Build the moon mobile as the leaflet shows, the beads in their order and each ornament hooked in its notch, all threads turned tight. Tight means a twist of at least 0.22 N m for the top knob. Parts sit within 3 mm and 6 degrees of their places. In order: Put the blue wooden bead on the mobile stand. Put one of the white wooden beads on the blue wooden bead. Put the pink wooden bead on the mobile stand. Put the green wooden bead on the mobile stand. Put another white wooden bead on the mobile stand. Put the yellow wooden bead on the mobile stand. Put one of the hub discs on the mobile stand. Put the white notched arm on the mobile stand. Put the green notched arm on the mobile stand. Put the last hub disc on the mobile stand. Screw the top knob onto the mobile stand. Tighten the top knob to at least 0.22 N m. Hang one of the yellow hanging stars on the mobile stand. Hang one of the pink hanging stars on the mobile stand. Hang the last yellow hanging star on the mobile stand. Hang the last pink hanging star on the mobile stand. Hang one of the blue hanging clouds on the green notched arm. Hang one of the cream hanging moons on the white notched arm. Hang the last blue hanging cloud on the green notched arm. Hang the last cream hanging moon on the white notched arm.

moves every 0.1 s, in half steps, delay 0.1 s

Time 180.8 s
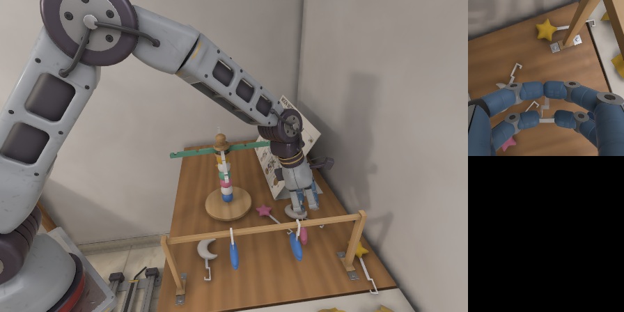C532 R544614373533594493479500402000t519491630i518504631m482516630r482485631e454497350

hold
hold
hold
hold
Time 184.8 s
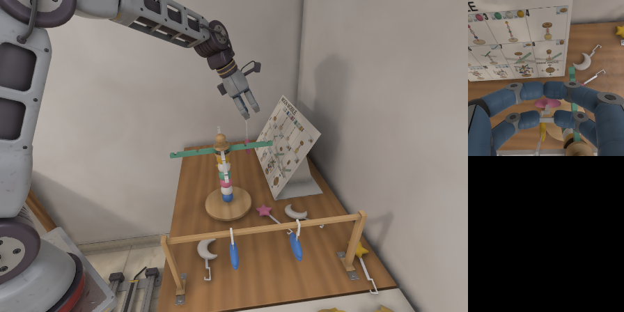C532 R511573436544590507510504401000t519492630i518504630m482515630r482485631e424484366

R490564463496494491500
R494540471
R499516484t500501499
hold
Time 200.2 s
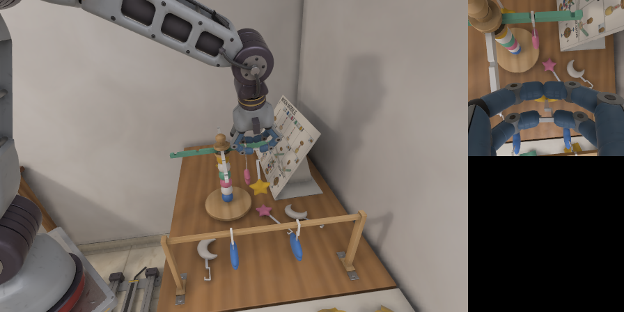C532 R509577392503594534600494506000t519491630i518504630m482515630r482485630e427478340

R434548563518492508500
R444534543513494505500
R460520525509496504500
R479508509
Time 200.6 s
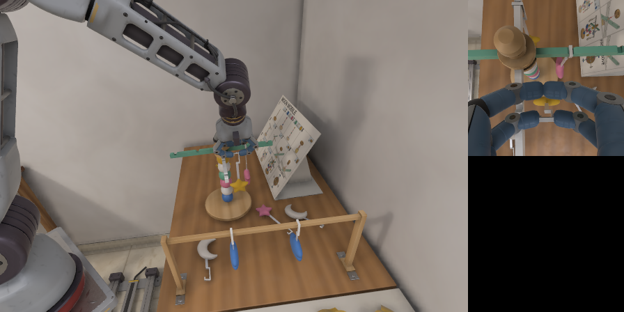C532 R494587406496589545599499511000t519491630i518504630m482515630r482485630e426478344

R493502504
hold
hold
hold
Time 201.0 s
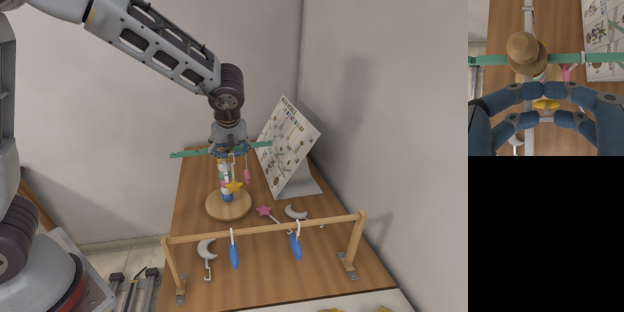C532 R492587407495588546599500512000t519491630i518504630m482515630r482485630e426478344

hold
hold
hold
hold
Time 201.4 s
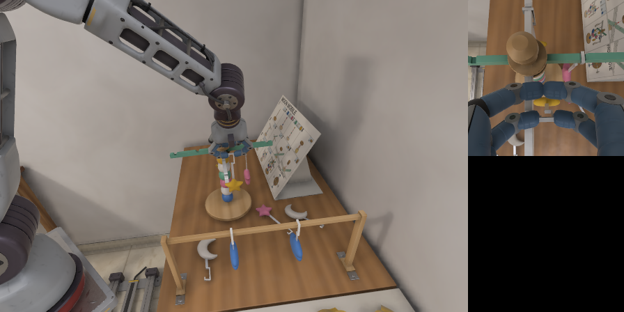C532 R492587407495588546599500512000t519491630i518504630m482515630r482485630e426478344

hold
hold
hold
hold
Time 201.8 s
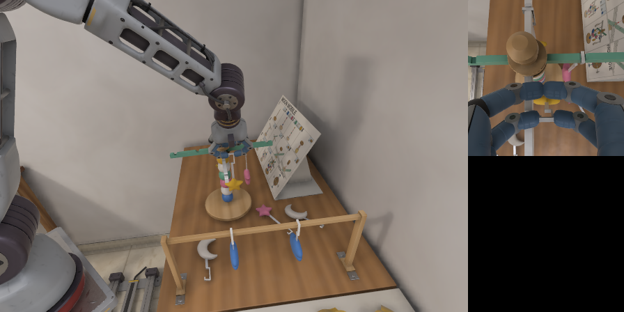C532 R492587407495588546599500512000t519491630i518504630m482515630r482485630e426478344

hold
hold
hold
hold
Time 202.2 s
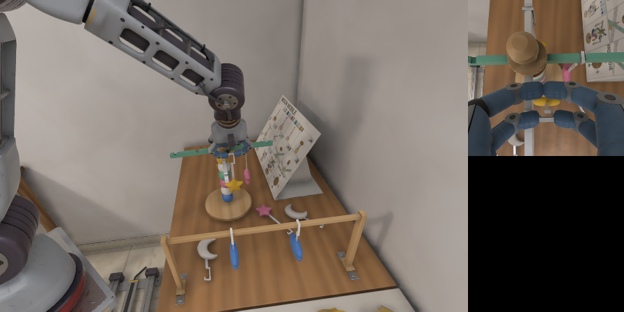C532 R492587407495588546599500512000t519491630i518504630m482515630r482485630e426478344

hold
hold
hold
hold
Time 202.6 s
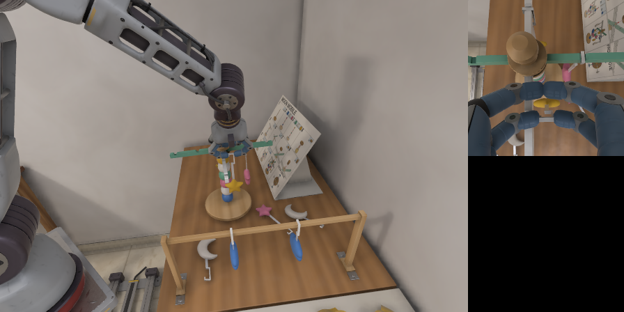C532 R492587407495588546599500512000t519491630i518504630m482515630r482485630e426478344

hold
hold
hold
hold
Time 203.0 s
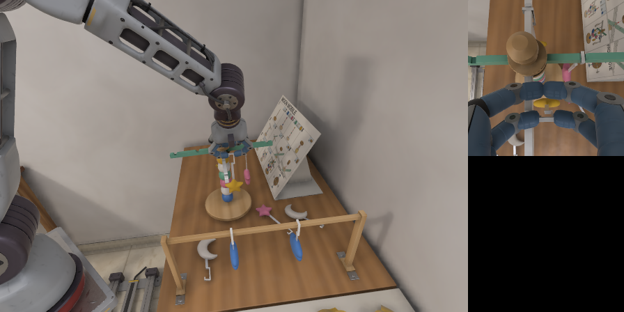C532 R492587407495588546599500512000t519491630i518504630m482515630r482485630e426478344

hold
hold
hold
hold
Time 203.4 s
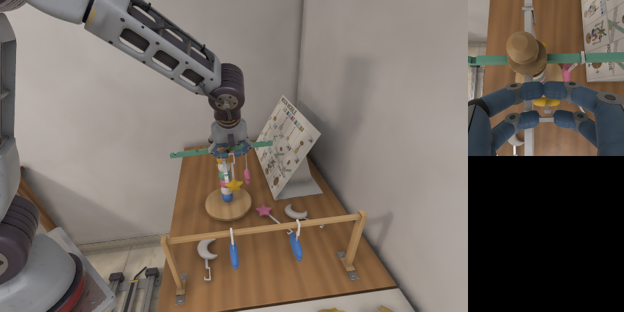C532 R492587407495588546599500512000t519491630i518504630m482515630r482485630e426478344

hold
hold
R496502499
R489502498
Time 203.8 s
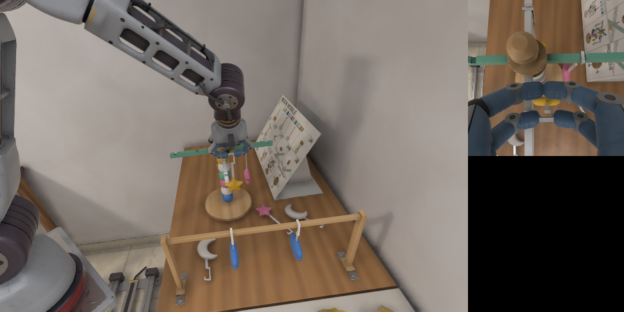C532 R492587407495588546599500512000t519491630i518504630m482515630r482485630e426478344

R481504498500500502500
R479504498
R479504498
R481506498
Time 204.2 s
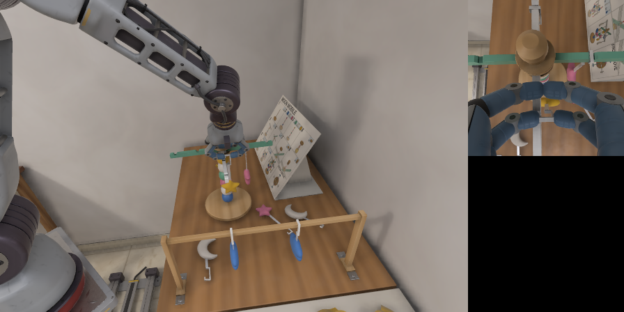C532 R489588407494588547599500512000t519491630i518504630m482515630r482485630e425477343

R489510498
R496514499
R498514500
R500514500
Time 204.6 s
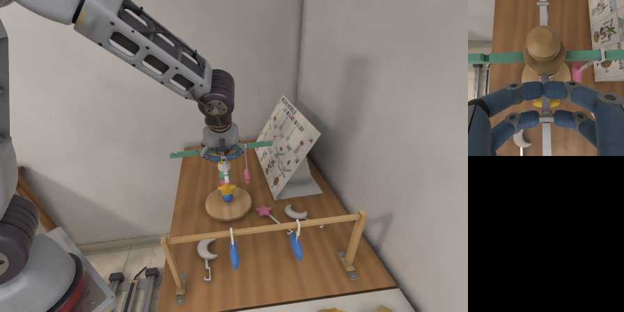C532 R486591406494588547599500512000t519491630i518504630m482515630r482485630e424477343

R500514500
R500510500
R500504500t500497500i500503500m500500499r500500499
R500502500t500491501i500512501m500504500r500496500
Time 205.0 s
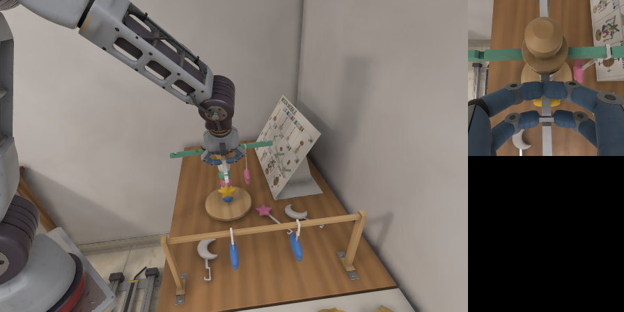C532 R486593406494588547599501512000t519491630i518504630m482515630r482485630e425478344

Rt500487501i500517500m500506500r500493500
Rm500506500
hold
Rm500502500
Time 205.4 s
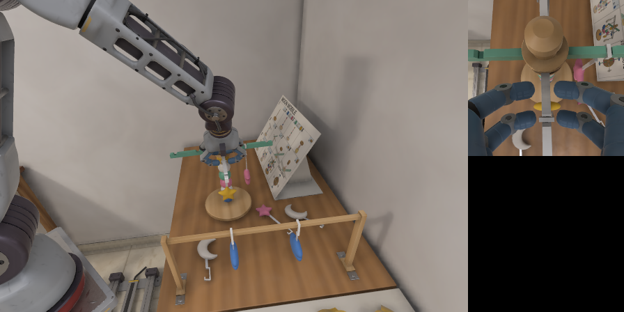C532 R486593406494588547599500512023t519480631i518518630m482520630r482480630e425478344

hold
hold
hold
hold
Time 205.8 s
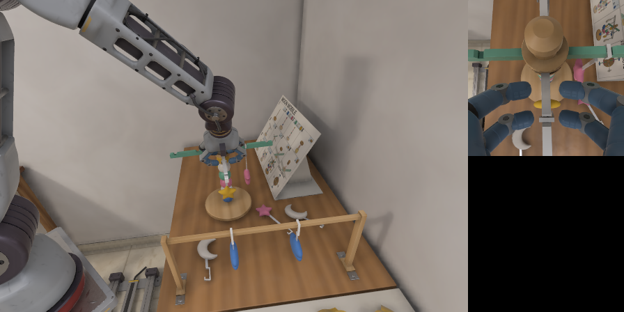C532 R486593406494588547599500512028t519478631i518522630m482522630r482478631e425478344

hold
hold
hold
hold
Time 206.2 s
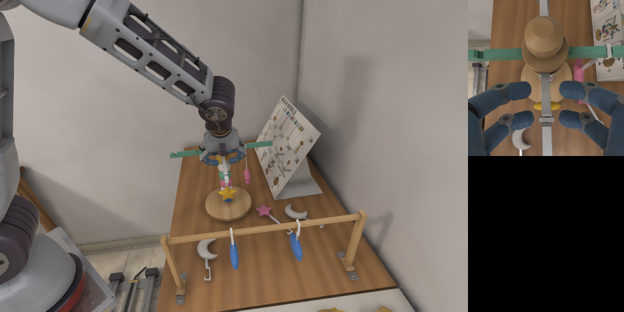C532 R486593406494588547599500512028t519478631i518522630m482522630r482478631e425478344

R501490494
R506480489498496500500
R524468477489490498500
R548466467481484498500
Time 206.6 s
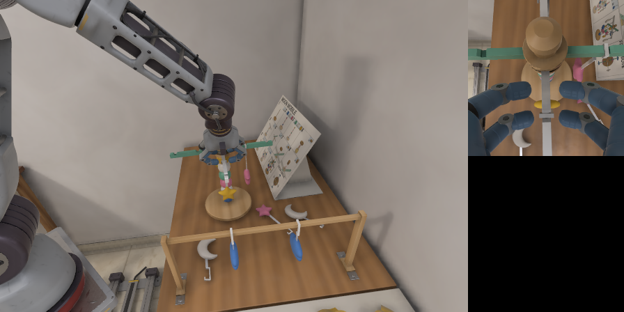C532 R487590405493589545599501514028t519478631i518522630m482522630r482478631e425477343

R575484459473480500500
R597512457469476500500
R603548457471478500500
R596572461475482497500
